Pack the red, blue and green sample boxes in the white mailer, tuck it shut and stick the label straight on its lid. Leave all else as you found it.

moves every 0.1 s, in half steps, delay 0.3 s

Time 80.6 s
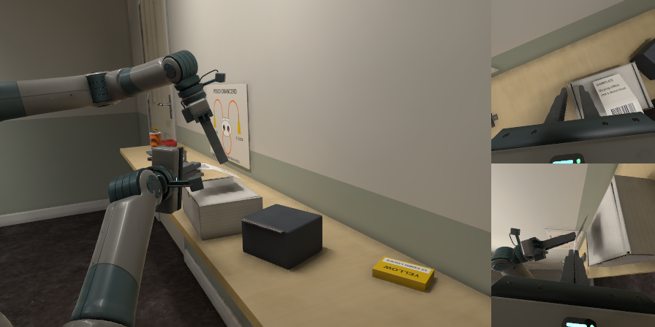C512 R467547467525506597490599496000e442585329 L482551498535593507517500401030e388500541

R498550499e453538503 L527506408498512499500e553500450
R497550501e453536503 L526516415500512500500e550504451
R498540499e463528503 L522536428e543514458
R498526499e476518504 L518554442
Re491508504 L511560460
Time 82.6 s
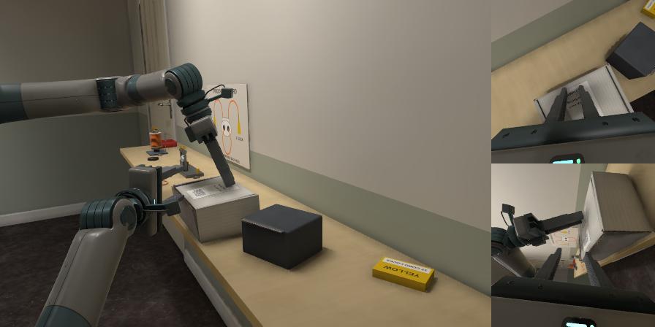C512 R458554457526504596492600498058e424597322 L486560473536593503509500400030e400503529

L490502496
R496496495 L484492495
L463488488
L437488479
L437496477
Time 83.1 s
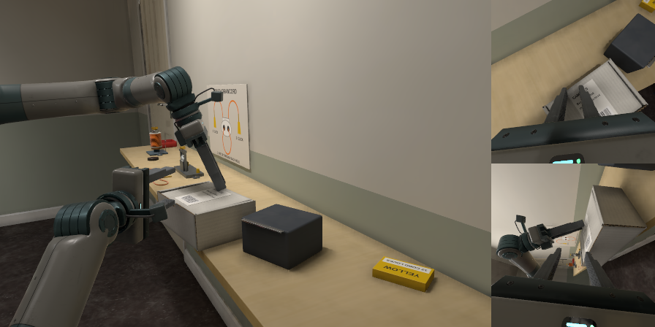C512 R456552445526506596491600497060e422593310 L482562471536593503509500400030e399505531

L452512482
L475518491
hold
L496494500
L496474500499500502530
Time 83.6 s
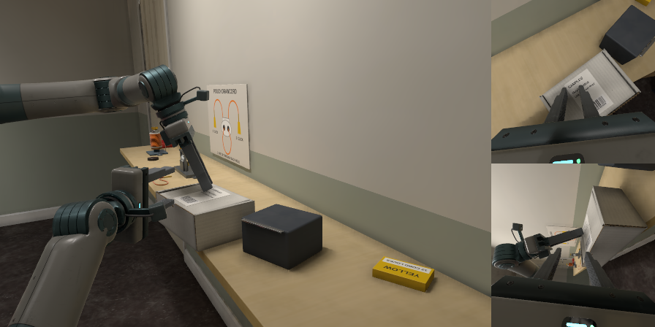C512 R456552445526506596491599497060e422593310 L473561468536593503509500400030e397504533

L489438498
L483398494
L473380490
L465384487
L470412491
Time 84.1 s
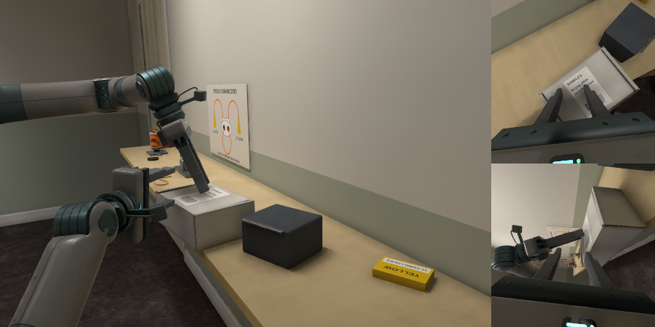C512 R456552445526506596490599497060e422593310 L472560468536593503509500400060e396503533

L480446494
L489474498
hold
hold
hold
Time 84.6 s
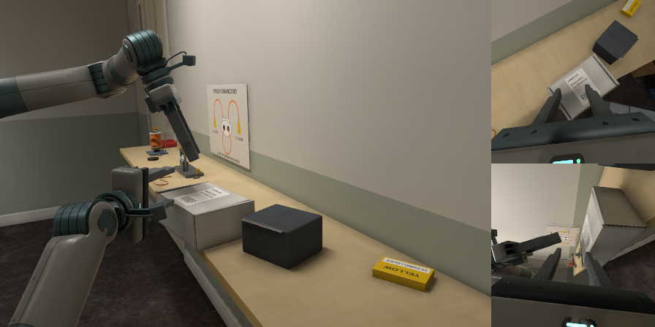C512 R456552445526506596491599497060e422593310 L467541466536593503509500400060e395492533

R484504506
R472512515
R465534530
R467552541
R487548544e456538548
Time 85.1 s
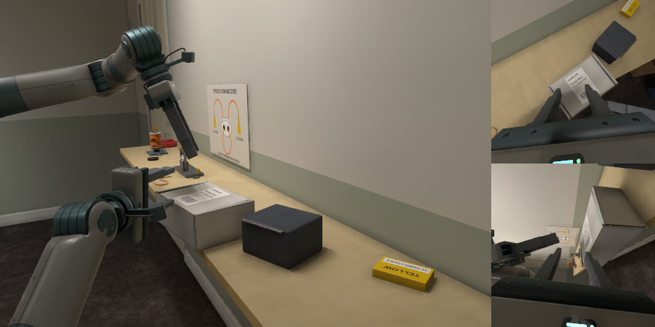C512 R455552445526506596490599497060e422593310 L467540466536593503509499400060e395491533

R510530540e480524547 L500500500500500500470
R530512538 L509508501500498500500
R544504539 L521518504
R550500544 L536532506500494500500
R554500546 L547542511500492500500
